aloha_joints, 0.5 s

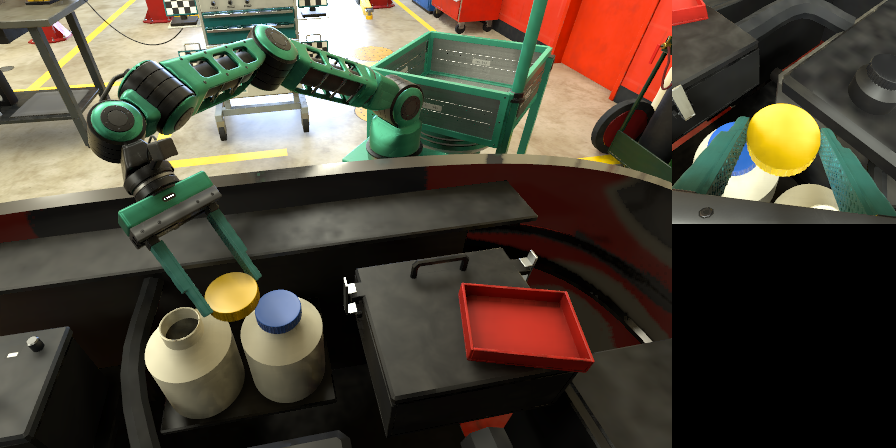R joints 23 59 63 48 17 71 92, 1068 75 1029, 10 76 -64, 99 -14 -1, 73. Camera 1272 414 1469, -61 -44 -66, -57 82 -2
[0.399, 1.031, 1.102, 0.840, 0.300, 1.241, 1.612, 0.57]

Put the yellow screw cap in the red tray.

[0.343, 1.005, 1.187, 1.029, 0.298, 1.181, 1.591, 0.46]
